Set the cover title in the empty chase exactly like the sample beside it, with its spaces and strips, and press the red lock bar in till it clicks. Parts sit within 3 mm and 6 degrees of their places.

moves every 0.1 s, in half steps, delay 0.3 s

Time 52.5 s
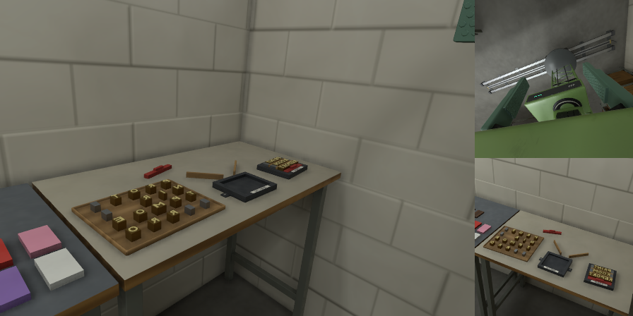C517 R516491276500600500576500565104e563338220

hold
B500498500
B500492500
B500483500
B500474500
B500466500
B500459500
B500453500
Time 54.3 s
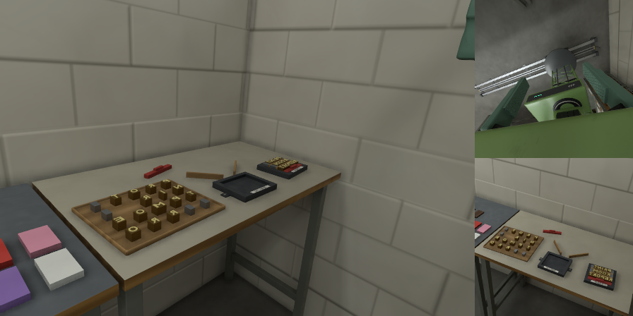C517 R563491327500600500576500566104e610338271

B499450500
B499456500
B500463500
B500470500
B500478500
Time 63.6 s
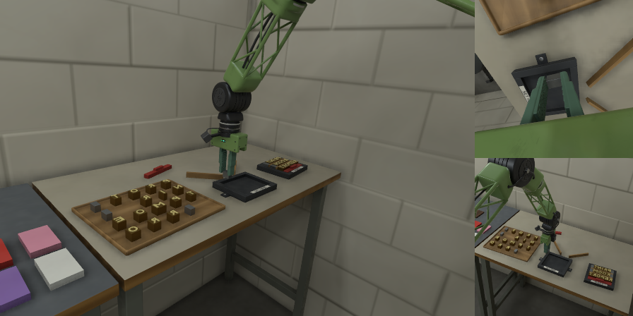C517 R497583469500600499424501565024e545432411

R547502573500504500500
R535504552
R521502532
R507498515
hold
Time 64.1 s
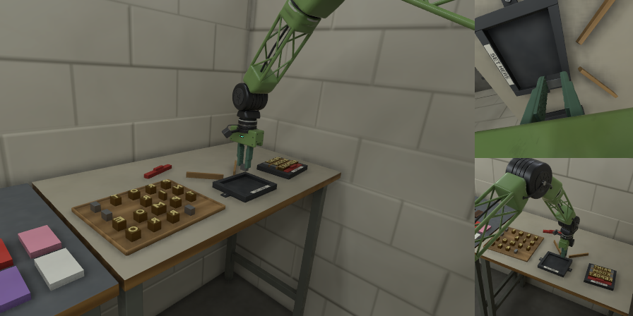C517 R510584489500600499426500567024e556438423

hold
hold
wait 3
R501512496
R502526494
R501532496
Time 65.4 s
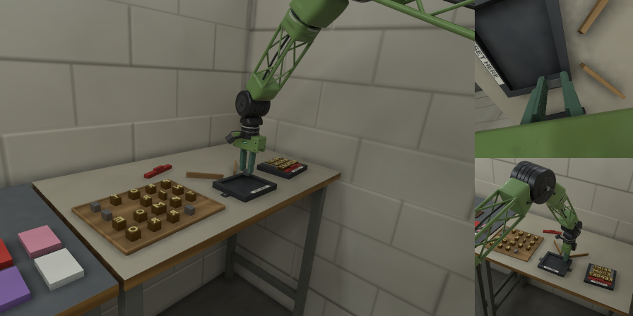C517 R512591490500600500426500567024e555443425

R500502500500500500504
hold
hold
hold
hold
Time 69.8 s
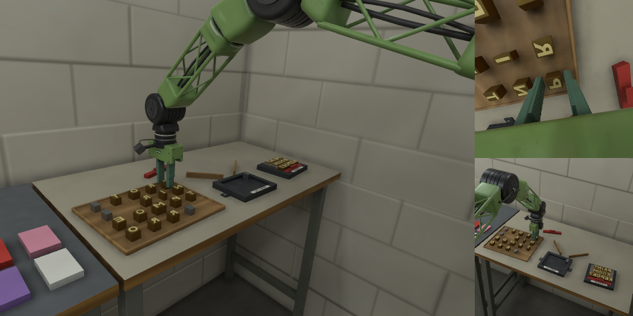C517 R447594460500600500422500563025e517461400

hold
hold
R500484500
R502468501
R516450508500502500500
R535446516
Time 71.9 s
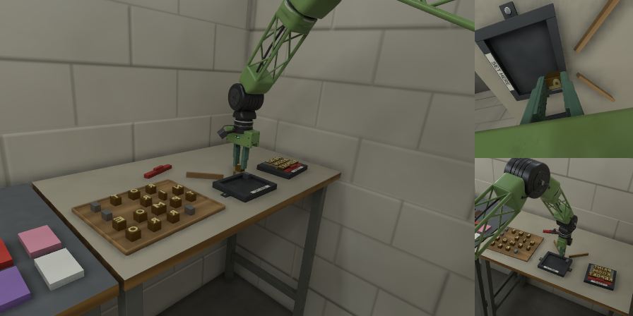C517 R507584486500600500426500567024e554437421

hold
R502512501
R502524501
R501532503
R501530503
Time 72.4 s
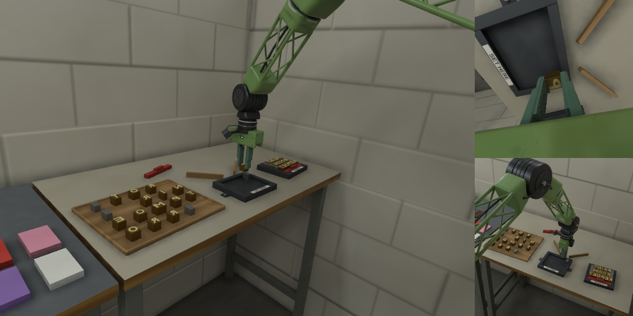C517 R509584487500600500426500567024e554438422

R501526503
R499518504
R499508504
R499504502500500500510
R500502500500500500504
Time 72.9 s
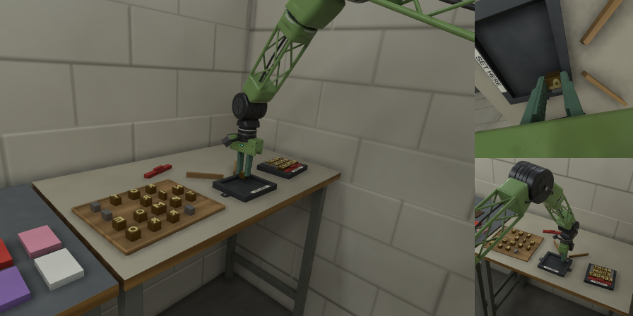C517 R509592487500600500426500567024e553443424

hold
hold
hold
hold
R500484500
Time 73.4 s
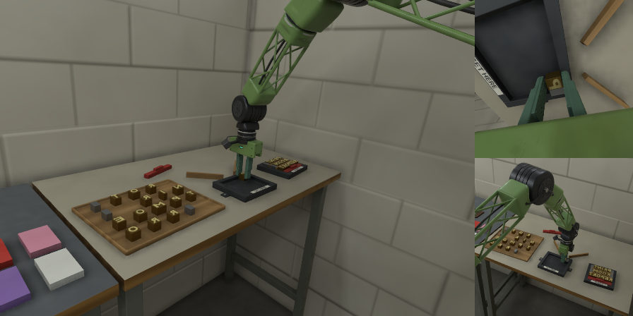C517 R509593488500600500426500567028e553444424

R498466499
R482452490
R461454478
R432472464
R414490454500500500511
R406502448
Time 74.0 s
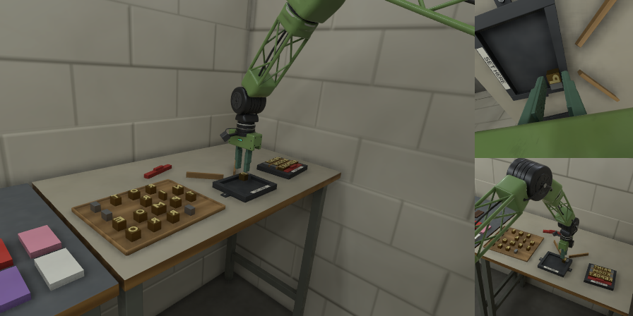C517 R505584485500600500426500567028e552438420

R406504448
R406506448
R406506447
R406504448
R405504450
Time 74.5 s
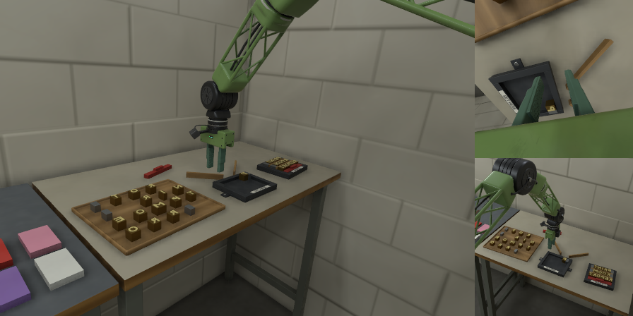C517 R479584472500600500426500567039e536441409

R406506448
R406506448
R409504450
R416504454
R436504465
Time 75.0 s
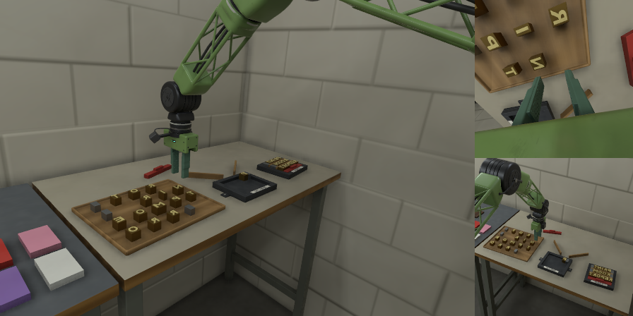C517 R453585457501600500426501567039e521449398

R459502477
R482500490
hold
hold
hold
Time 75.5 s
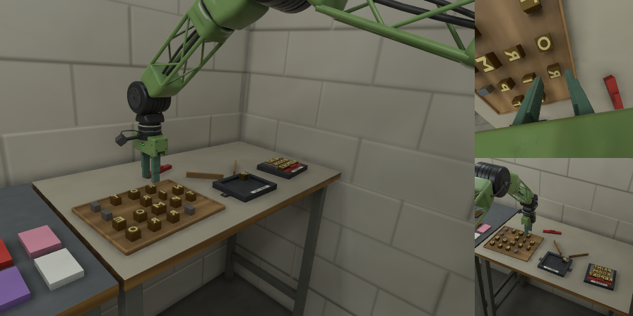C517 R438586449500600500426500567039e513455392

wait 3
R500516500500494500500
R500530500500490500500
R500536500500492500500
R500528500
R500518500
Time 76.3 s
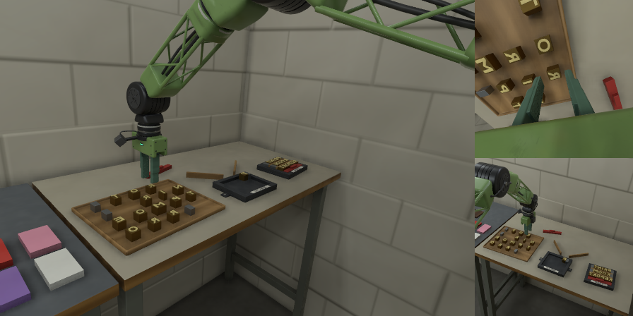C517 R438588449500600500424500565039e512458392

R500510500
R500504500
R500502500500500500473
hold
hold
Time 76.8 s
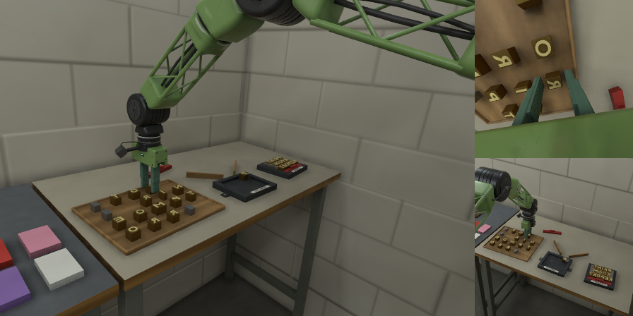C517 R438594449500600500422500563039e512461393

hold
hold
hold
hold
hold
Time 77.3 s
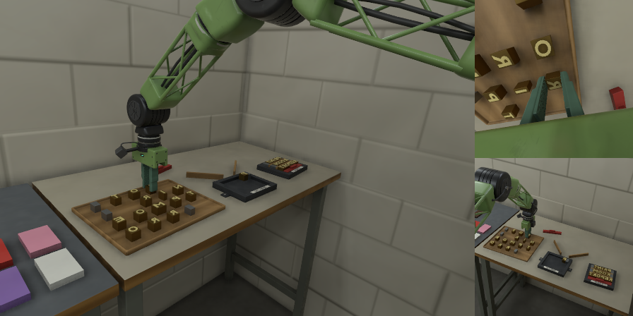C517 R438594449500600500422500563024e512461393

R500484500
R502468501
R514452507
R531448515
R556460528
R579482540500502500500
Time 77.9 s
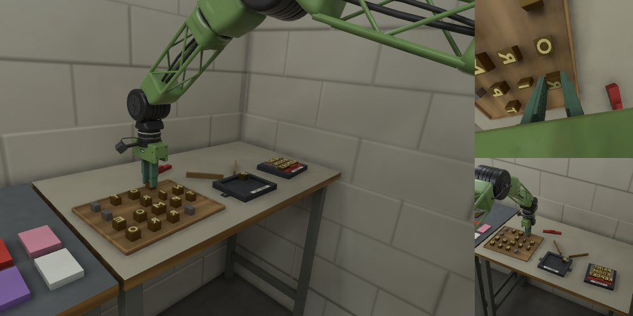C517 R439588449500600500422500563024e513456393

R589496548
R592500546500502500500
R592502546500504500500
R592504547
R592502547
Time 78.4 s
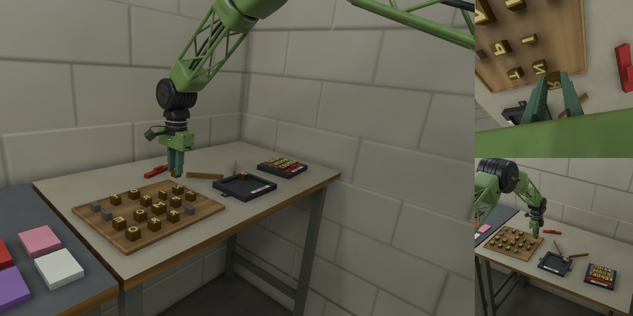C517 R460583460500600500423500564024e526445401

R592500547501502498500
R592502547
R592504547500502500500
R588500545500502500500
R581500541500502500500
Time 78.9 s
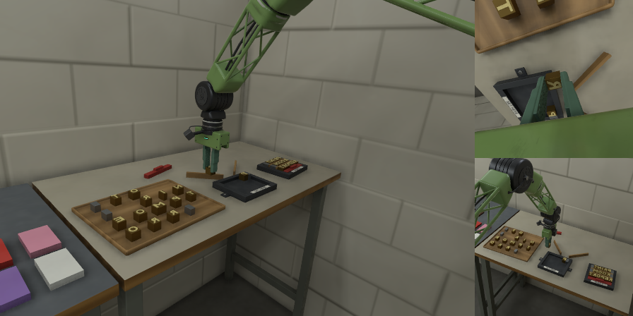C517 R486584473500600500425500566024e540439411

R559500531
R536500519501502498500
R514500507
hold
R502500501
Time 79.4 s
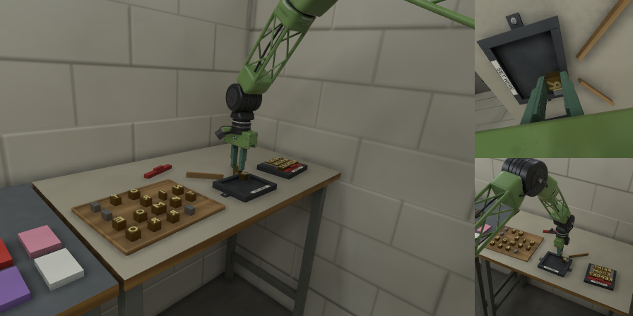C517 R504584483500600500426500567024e551436419

hold
R500502500
R500512500
R500524500
R499530502
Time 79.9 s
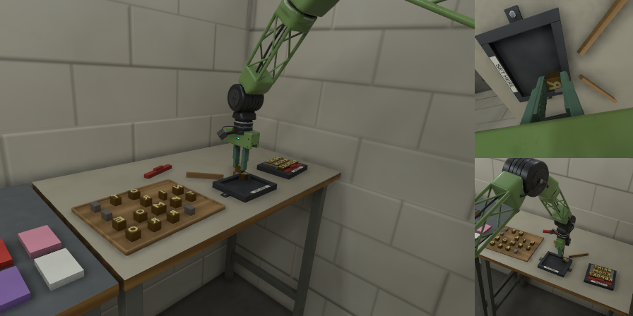C517 R505584483500600500426500567024e551436419

R499530504
R501524504
R501518503
R501510503
R501504503500500500510
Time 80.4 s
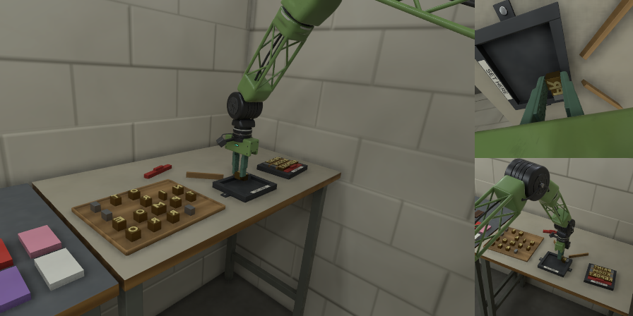C517 R505592483500600500426500567024e550442421

R500502500500500500504
R500500500
R500500500
hold
hold
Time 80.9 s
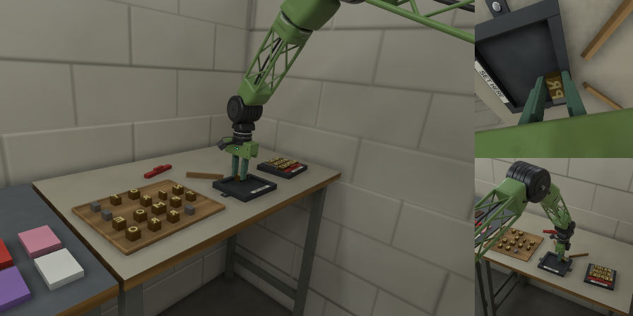C517 R505593484500600500426500567028e550443422

R500486500
R499472497
R489456490
R475454481500498500500
R452468462
R432486445500496500511
R422500439
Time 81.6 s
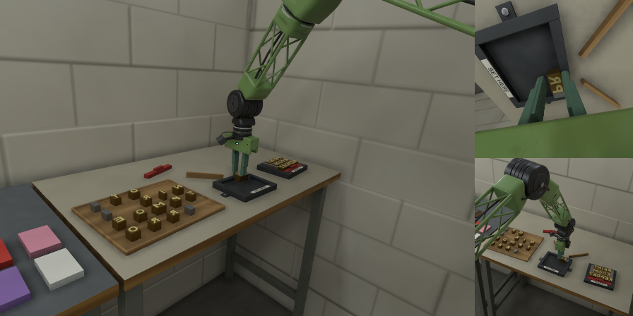C517 R503586482500600501426500567028e550437418

R422504439498498499500
R422504437498496499500
R422506437500496500500
R422504437
R422504439499496502500
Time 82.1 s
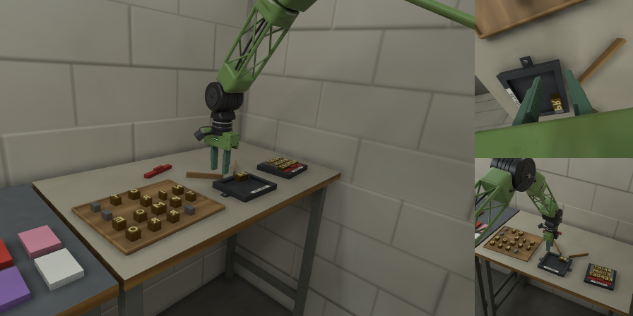C517 R484584467501600500424501565039e537437407

R422504439
R423506440500496500500
R427506441500496500500
R432504445
R450502460500498500500
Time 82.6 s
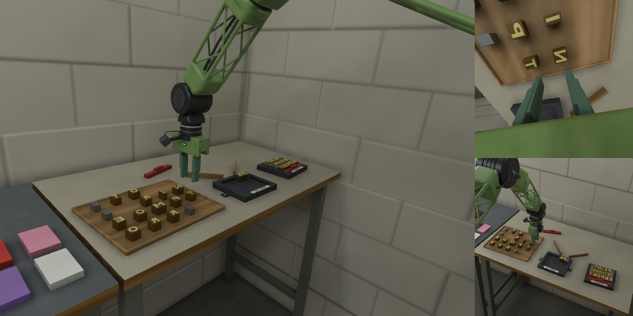C517 R465585452500600500422500563039e526439397

R468502476
R486502491
R497500497
hold
hold
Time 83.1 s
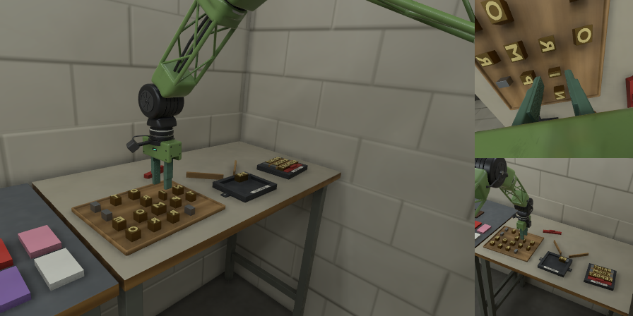C517 R449586439501600500421500561039e516444388

hold
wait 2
R500514500500502500500
R500528500500506500500
R500534500
R500530500500502500500
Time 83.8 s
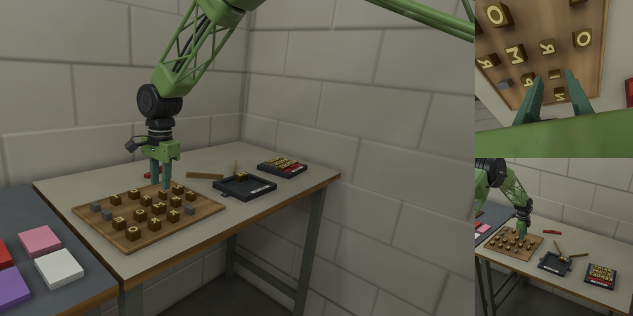C517 R449587439500600500421500561039e516444388

R500520500
R499510502
hold
hold
R500502500500500500473
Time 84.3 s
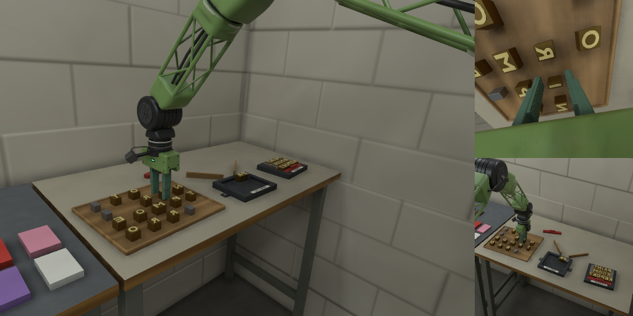C517 R449593439501600500422500563039e514449390

hold
hold
hold
hold
hold
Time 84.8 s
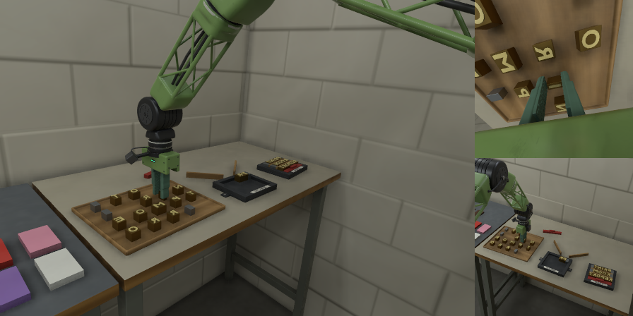C517 R449594439501600500422500563025e514449390

hold
hold
R500484500
R502466501
R514450509
R528448522500502500500
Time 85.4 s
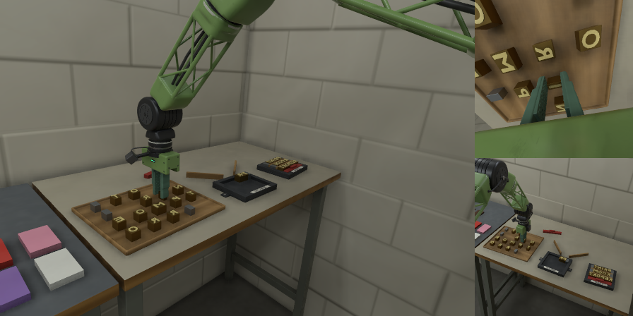C517 R449593439501600500422500563024e515448389

R554466540
R575486558500502500500
R583498565
R585502565500502500500
R584502563500504500500
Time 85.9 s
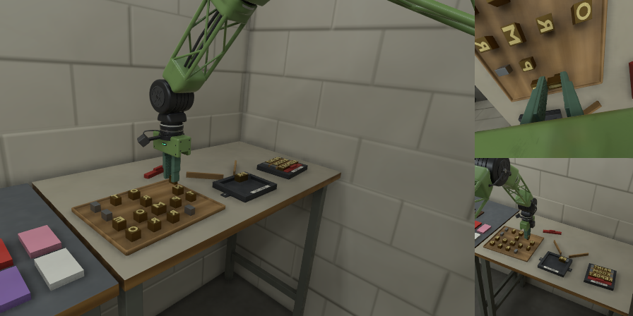C517 R460583447500600500423500564024e523439394

R583502565
R583502565
R586504564501502498500
R582504562501504498500
R573502557
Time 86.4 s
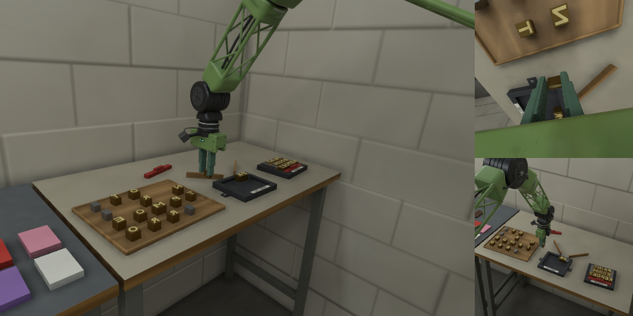C517 R483583465500600500424500566024e538436407

R555502542500502500500
R536502525
R517500512
hold
R500500500
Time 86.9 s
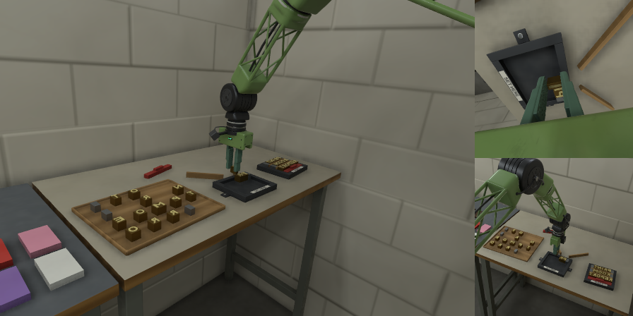C517 R501584478500600500426500567024e549436416

hold
hold
hold
R500512500
R500524500
R499532502
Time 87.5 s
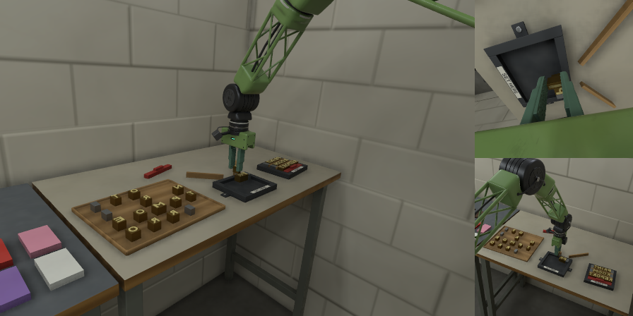C517 R501584479500600500426500567024e549436417

R501530503
R501524503
R501518504
R499510504
R499504502500500500510
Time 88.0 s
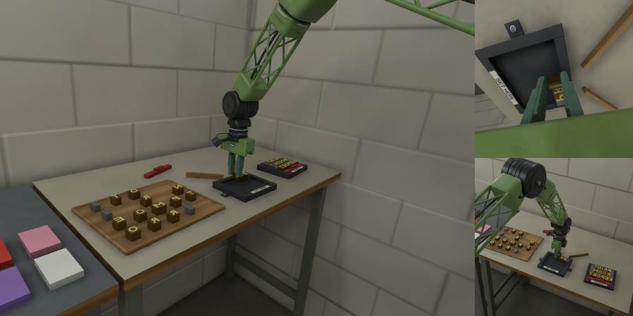C517 R502591479500600500426500567024e548441419

R500500500500500500505
hold
hold
hold
hold
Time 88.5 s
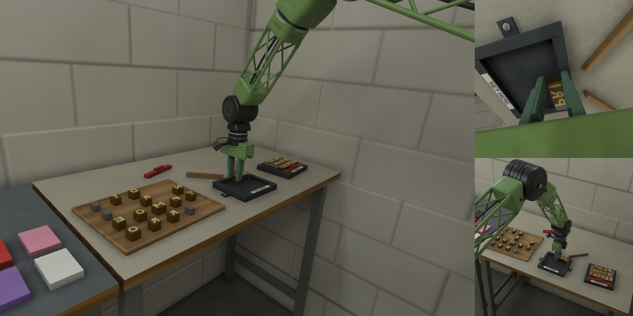C517 R502593480500600500426500567029e547443419

R500486500
R499472497
R487456489
R471454479500498500500
R445470464500496500500
R426490451500496500511
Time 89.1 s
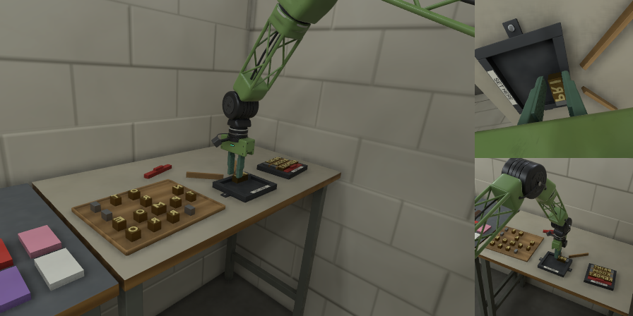C517 R500587479500600500426500567029e548438417

R416504443500496500500
R416506443500494500500
R416506443500494500500
R416508443500496500500
R420506445500496500500
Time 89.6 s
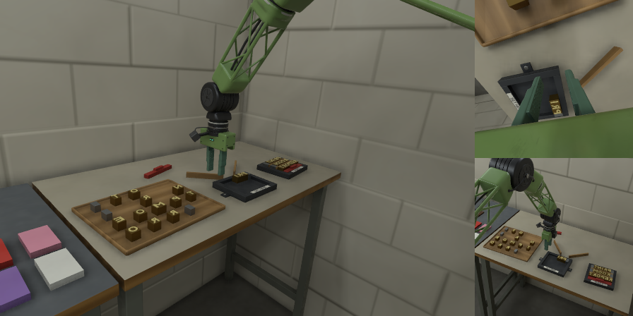C517 R481584466500600500423500564040e536438407

R426506451500496500500
R447506465499496502500
R467504478
R486498491
R495500496
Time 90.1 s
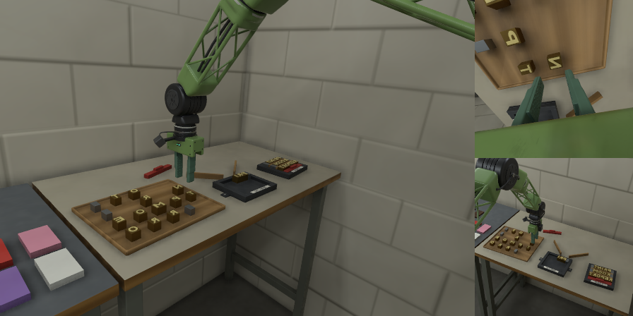C517 R460586452501600500421500561040e524443397

hold
hold
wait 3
R498514499500502500500
R498528499500504500500
R498536499500504500500
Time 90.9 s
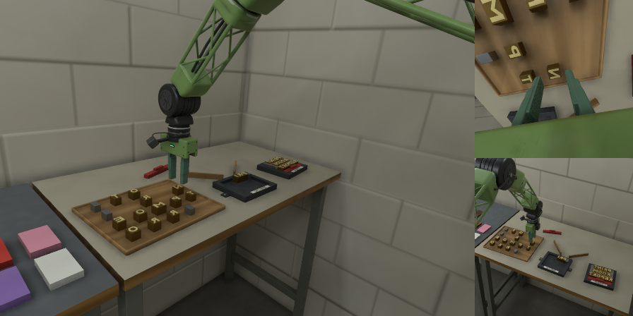C517 R459586451500600500421500561040e523443396

R500532500
R500520500500502500500
R500508500
R500502500
R500502500500500500473
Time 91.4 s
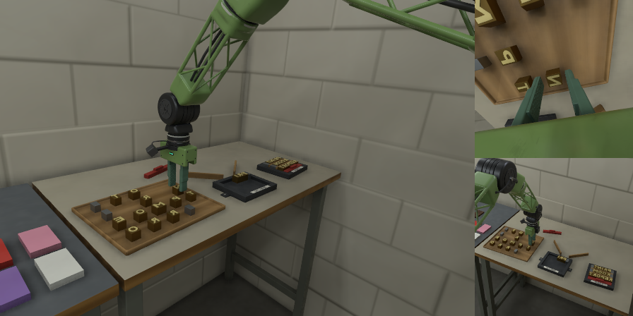C517 R458593451500600500422500563040e521448397

hold
hold
hold
hold
hold
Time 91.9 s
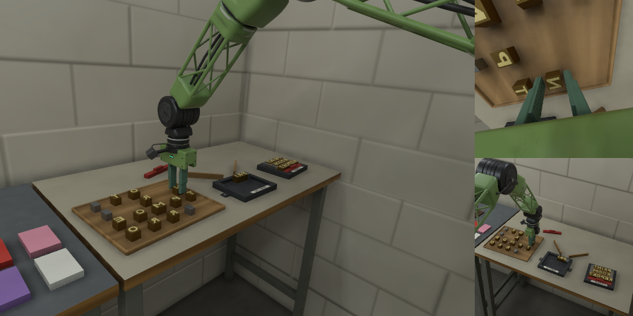C517 R458594451500600500422500563025e521449398

hold
hold
R500486500
R502472501
R511454506
R523448514
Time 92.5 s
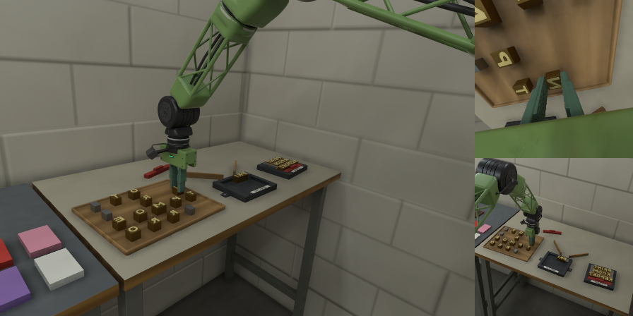C517 R458593451500600500422500563024e521448397

R547460529500502500500
R567480544500504500500
R581496553
R583502554498502499500
R584502552501504498500
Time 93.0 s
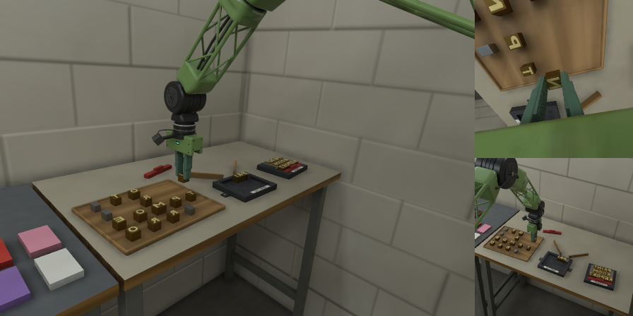C517 R466583455500600500423500564024e529439400

R582504551501504498500
R579502548
R574502544500502500500
R554502533
R531502521500502500500
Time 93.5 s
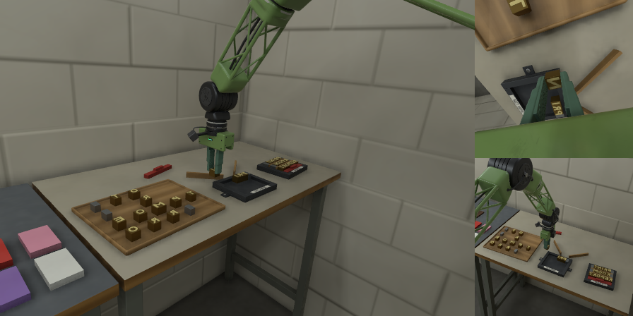C517 R489583470500600500425500566024e542436411

R514502509
hold
hold
hold
R500512500
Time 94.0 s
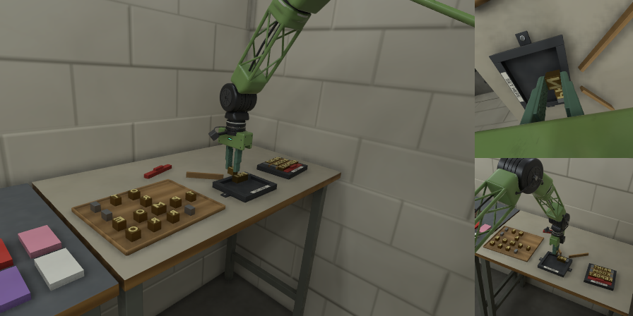C517 R499584476500600500426500567024e548435415

R500526500501500498500
R500532500
R499530502
R501522504
R501518504
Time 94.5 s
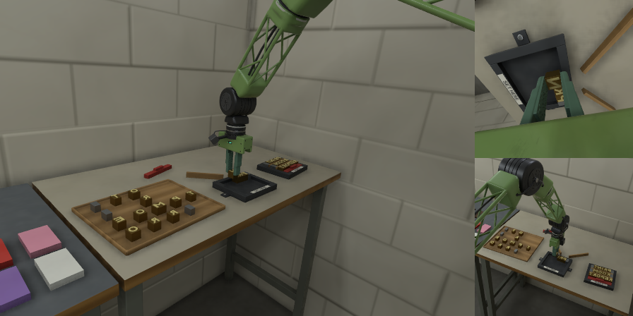C517 R499589476501600500426501567024e546439416

R501510503
R501504503500500500510
R500502500500500500504
R500500500
hold
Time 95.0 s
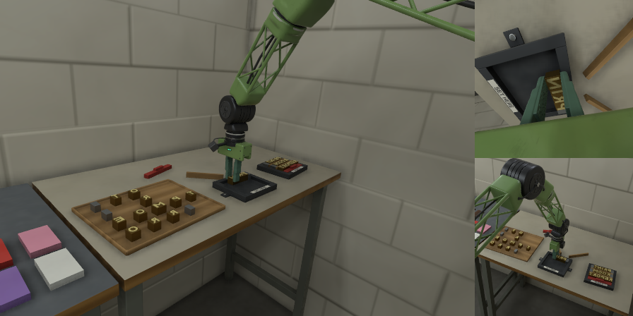C517 R499593477501600500426501567028e546442418

R500500500
hold
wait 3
R500488500
R498474499
R493458491
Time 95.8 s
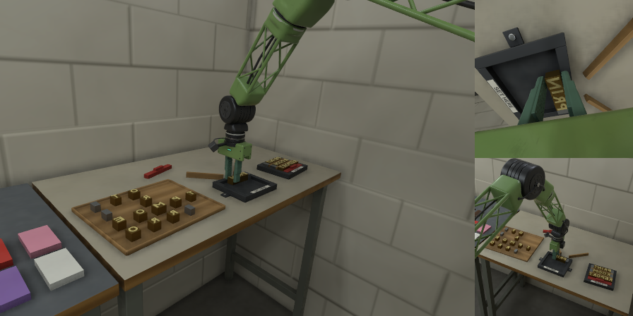C517 R499593477501600500426501567029e546442418

R483454477500498500500
R463468455500496500500
R448488437500496500511
R440502429500496500500
R440504429500496500500
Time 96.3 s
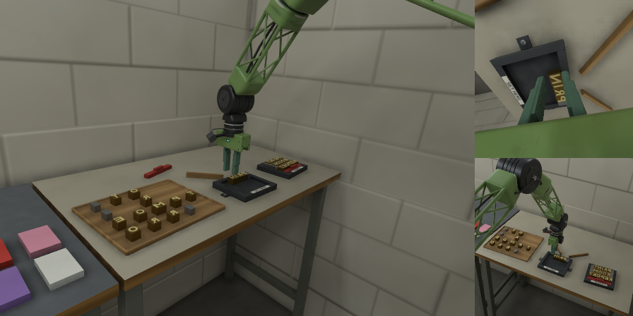C517 R495583472501600500425500566029e544435412

R441506427500494500500
R440508429
R441506431499496502500
R448504437499494502500
R463504455
